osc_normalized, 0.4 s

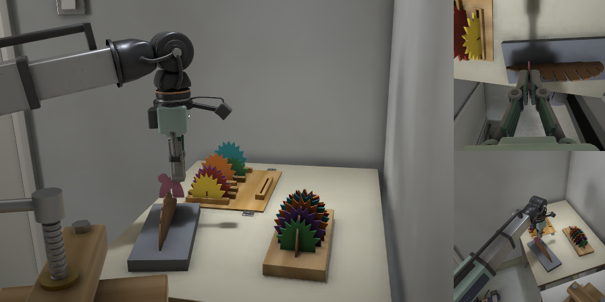R 440 -556 105, -2 0 -100, -98 -21 2, 2. Base. Camera -369 -871 401, 93 25 -28, 25 -97 -3

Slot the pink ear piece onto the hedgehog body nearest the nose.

[-0.001, 0.001, -0.162, 0.000, 0.000, 0.000, 1.00, 0.000, 0.000, 0.000]
